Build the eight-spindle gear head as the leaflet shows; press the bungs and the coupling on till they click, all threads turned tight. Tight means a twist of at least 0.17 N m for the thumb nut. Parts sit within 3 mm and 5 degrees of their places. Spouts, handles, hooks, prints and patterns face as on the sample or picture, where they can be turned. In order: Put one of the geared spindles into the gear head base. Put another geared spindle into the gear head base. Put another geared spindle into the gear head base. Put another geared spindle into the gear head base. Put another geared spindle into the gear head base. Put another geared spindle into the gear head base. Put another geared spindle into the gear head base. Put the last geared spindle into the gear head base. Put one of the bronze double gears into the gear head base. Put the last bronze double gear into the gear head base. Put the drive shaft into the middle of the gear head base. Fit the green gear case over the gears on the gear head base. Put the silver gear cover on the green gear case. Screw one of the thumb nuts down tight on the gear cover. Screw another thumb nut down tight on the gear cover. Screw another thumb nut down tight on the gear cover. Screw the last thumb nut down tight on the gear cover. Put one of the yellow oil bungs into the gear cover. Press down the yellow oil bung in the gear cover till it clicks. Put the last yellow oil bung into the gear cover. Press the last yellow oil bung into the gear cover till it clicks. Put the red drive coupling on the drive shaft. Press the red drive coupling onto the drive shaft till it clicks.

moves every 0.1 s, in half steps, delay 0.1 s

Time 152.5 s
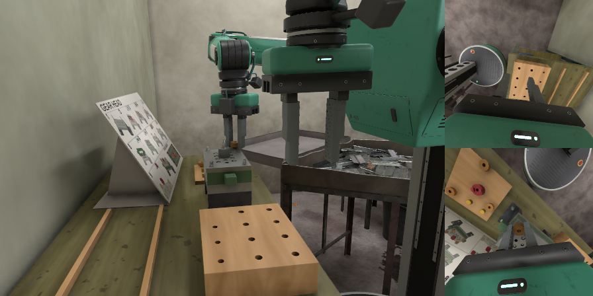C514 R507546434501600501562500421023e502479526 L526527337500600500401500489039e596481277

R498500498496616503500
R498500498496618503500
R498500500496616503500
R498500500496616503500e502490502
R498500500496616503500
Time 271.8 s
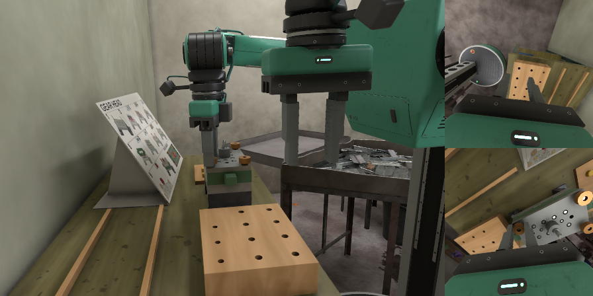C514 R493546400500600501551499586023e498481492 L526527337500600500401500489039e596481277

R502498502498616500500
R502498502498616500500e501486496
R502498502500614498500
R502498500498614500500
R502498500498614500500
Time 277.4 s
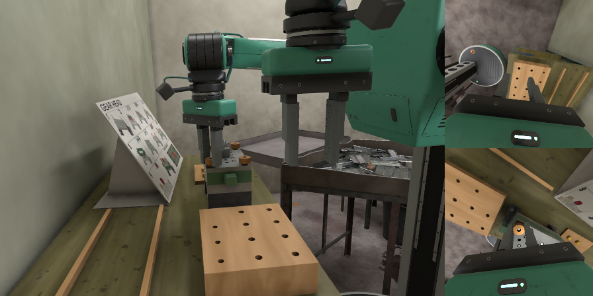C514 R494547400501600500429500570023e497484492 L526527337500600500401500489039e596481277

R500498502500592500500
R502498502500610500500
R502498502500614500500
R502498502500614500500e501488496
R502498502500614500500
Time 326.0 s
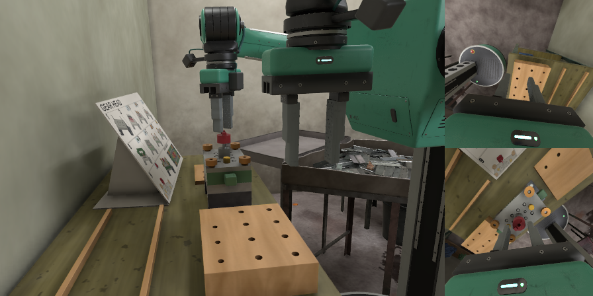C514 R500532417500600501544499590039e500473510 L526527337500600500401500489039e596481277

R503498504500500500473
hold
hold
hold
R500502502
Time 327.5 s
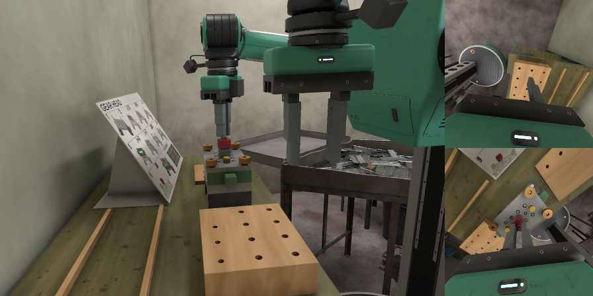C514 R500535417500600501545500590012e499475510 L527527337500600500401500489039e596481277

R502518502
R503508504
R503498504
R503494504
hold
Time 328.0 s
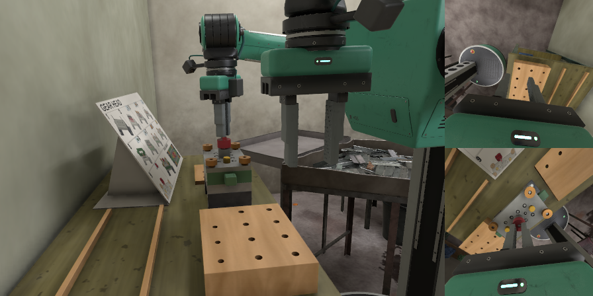C514 R500535417501600501544499590012e499475510 L526528337500600501401500489039e596481277

R502496502500500500527
hold
hold
hold
R503506504
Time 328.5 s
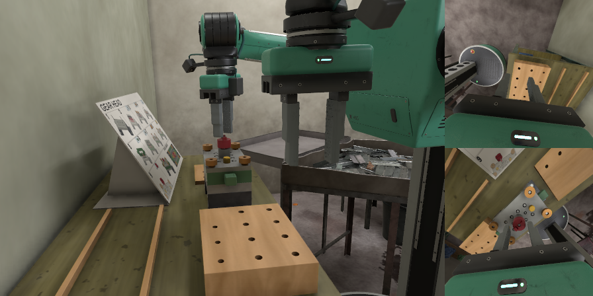C514 R500535417501600501544499590039e499475510 L526527337500600500401500489039e596481277

R503518504
R502522502
R502520502
R500514502
hold
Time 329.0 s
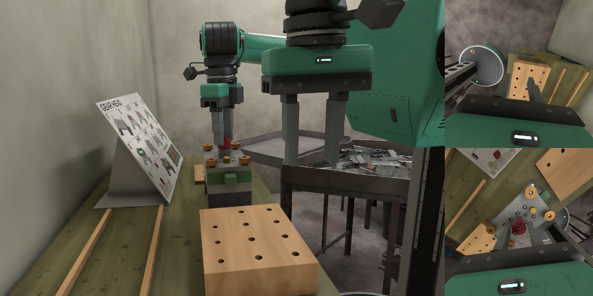C514 R500540417501600501544499590039e499478509 L526527337500600500401500489039e596481277

hold
R503498504500500500461
hold
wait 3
R502494502
R502490502
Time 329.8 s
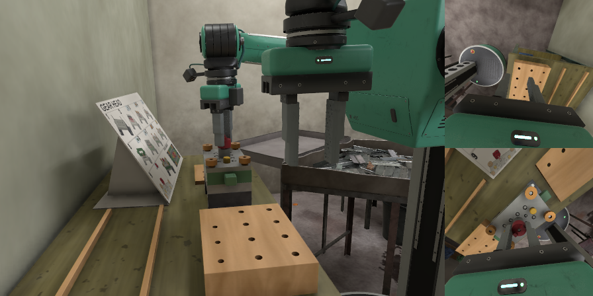C514 R500540417501600501545499590030e499478509 L526527337500600500401500489039e596481277

R502488502
R502488502
hold
hold
hold
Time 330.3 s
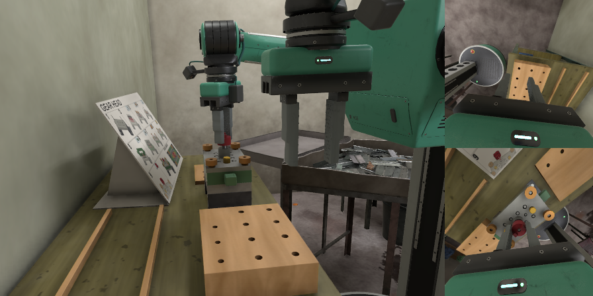C514 R500539417501600501545498590030e499477509 L526527337500600500401500489039e596481277

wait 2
R502498502
R502502502
R503506504
R503506504
hold
R502500502500500500511
hold
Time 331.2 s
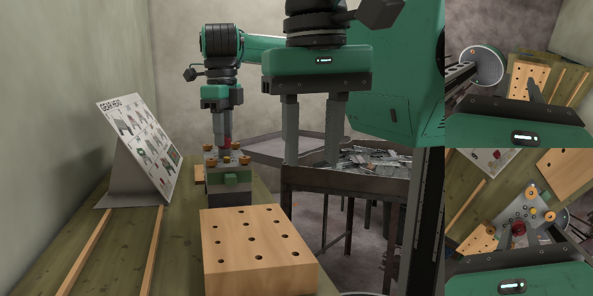C514 R500540417501600501545499590030e499478509 L526527337500600500401500489039e596481277

hold
hold
hold
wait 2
R501500504
R501498504
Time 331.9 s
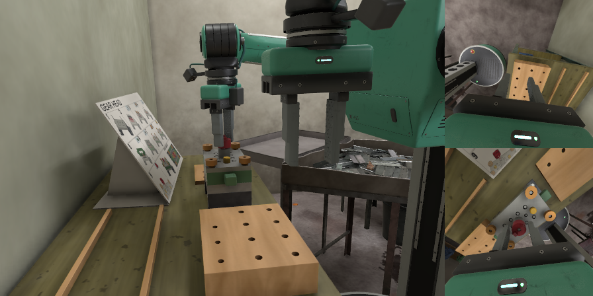C514 R500540417501600501544499590041e499478509 L526527337500600500401500489039e596481277

R503490504
R503476504
R507452505
R514430512500500500540e508462509
R531418527e512452524
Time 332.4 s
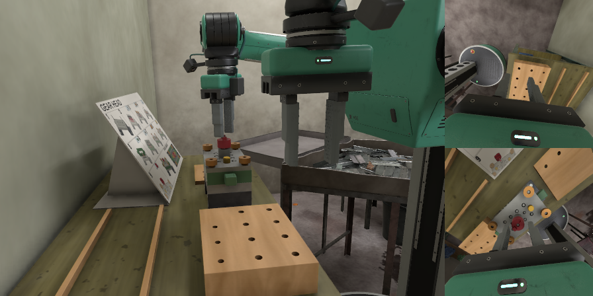C514 R502528419501600501544499590051e500473511 L526527337500600501401500489039e596481277

R550418544
R567432557
R576450564
R579472565
R577490566e520488553
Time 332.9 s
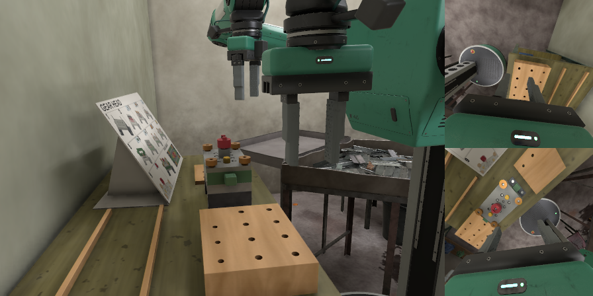C514 R519515432500600501544499590081e505464524 L526527337500600501401500489039e596481277

R567498557
R555500547
R536500530
R517500515
R507500505
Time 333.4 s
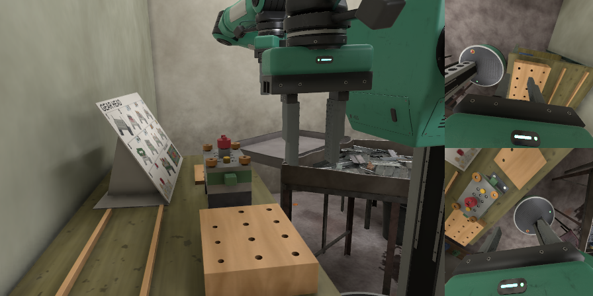C514 R531514443500600501544499590081e508462532 L526527337500600500401500489039e596481277

hold
hold
hold
hold
hold
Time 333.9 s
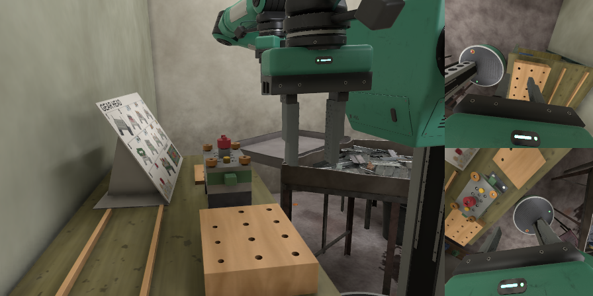C514 R531514443501600501544499590081e508462532 L526527337500600500401500489039e596481277

hold
hold
hold
hold
hold
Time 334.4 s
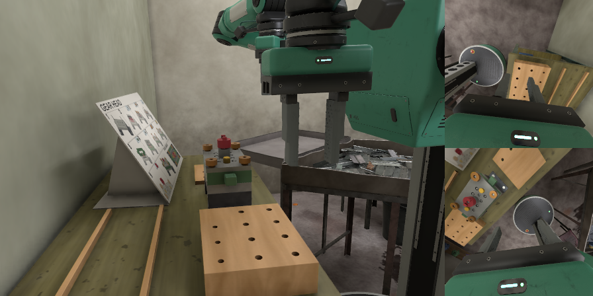C514 R531514443501600501544499590081e508462532 L526527337500600500401500489039e596481277

done
